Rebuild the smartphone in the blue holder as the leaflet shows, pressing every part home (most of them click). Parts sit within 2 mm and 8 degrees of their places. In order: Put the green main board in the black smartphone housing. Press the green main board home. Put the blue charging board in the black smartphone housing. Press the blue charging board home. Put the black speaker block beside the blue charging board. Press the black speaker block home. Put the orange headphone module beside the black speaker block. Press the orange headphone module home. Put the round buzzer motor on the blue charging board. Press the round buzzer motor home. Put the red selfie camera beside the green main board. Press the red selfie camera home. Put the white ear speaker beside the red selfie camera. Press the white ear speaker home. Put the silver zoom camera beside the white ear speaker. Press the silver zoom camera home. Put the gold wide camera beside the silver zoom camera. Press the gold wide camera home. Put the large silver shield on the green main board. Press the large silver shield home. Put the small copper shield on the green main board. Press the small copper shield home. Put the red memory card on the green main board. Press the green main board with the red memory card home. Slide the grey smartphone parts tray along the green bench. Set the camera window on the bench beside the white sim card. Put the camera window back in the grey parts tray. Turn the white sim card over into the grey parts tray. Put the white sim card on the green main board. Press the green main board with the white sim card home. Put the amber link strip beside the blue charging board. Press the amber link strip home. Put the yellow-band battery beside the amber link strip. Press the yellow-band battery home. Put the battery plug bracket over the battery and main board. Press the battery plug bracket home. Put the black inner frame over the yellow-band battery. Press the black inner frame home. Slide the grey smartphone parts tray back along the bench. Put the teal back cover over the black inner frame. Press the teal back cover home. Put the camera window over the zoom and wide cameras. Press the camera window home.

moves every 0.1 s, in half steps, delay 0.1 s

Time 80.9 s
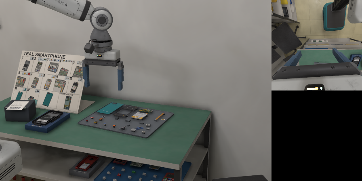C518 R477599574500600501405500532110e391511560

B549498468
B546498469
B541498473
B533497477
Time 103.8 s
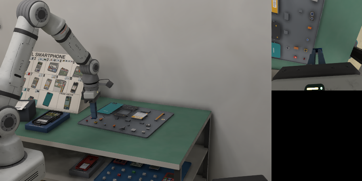C518 R450665668505600500496500400008e405540615

R392498503504430500500
R391500501503430498500
R393500502503430498500
R393498502505432497500
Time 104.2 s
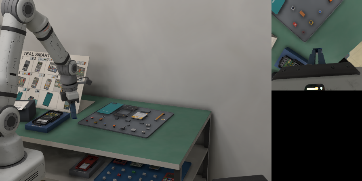C518 R429665669506600505542502409008e396537612

R393500502504432495500
R398500501504436495500
R415502503502446496500
R434508503502456496500
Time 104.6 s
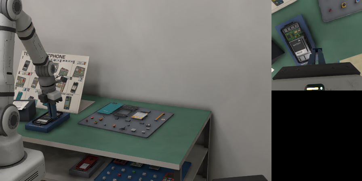C518 R404665669506599511584501445008e385534606

R457516503502472499500
R475520501500486500500
R489520502500494500500
R498516501
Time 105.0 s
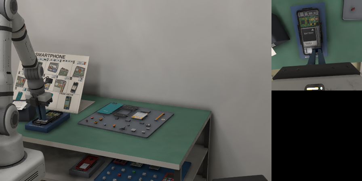C518 R396668669506599513592500461008e384534608

R500508500
hold
R500500500
hold
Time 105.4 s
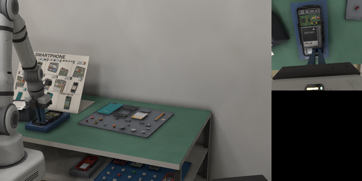C518 R395670669506599513593500462008e384535610

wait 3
R500502500
R500506500
R503510501501498502500
R503508501
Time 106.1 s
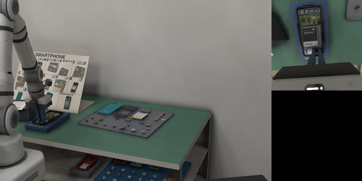C518 R395671669505599513593500462008e384535611

hold
hold
R500500500500500500504
hold
hold
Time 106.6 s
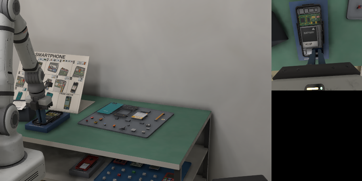C518 R396672669505599513593501463010e385536612

hold
hold
R500496500
R500492500
hold
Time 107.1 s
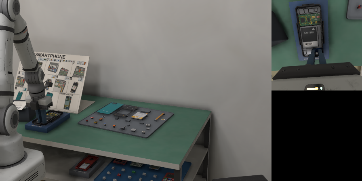C518 R396672669505599513593501463012e385536612

hold
R500500500
hold
R500498500500500500495
hold
R500496500499500498500
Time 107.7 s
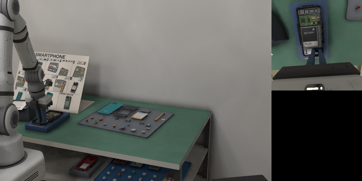C518 R396671670505599513593501463012e384535611

R505496501503502489500
R512496504507504481497
R514498508508504479500
R514500508508504479500
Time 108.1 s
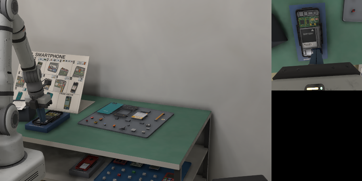C518 R397670670514598516592493461000e383535610

R508504505505502485500
R503506501
R501506502
R500506500
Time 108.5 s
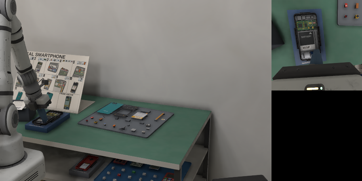C518 R399671671523596518590486459000e382535612

R500506500
R500508500
R500510500
R500512500
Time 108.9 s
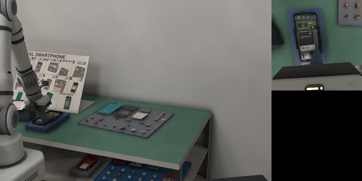C518 R399672671523596519590486459000e382536613

R500512500
R500514500
R500516500
hold
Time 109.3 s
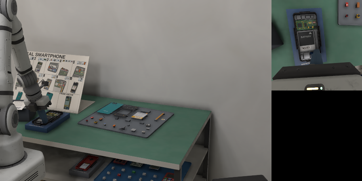C518 R399672671523595519590486459000e382536613

hold
R500502500
R500490500
R502474499
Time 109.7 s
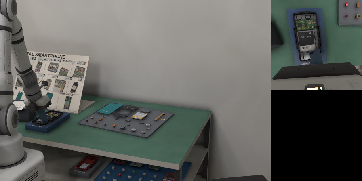C518 R399672671523595519590486459000e382536613

R509464499501502502500
R532470502502510503500
R560482503500516504528
R585490505501522506500
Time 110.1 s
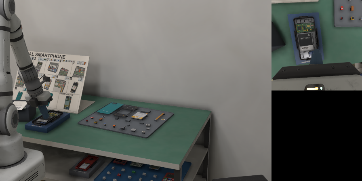C518 R404666671522596518589488455000e384534607

R600496503501528506500
R605498504501530506500
R605500504500530504500
R607500503500530504500
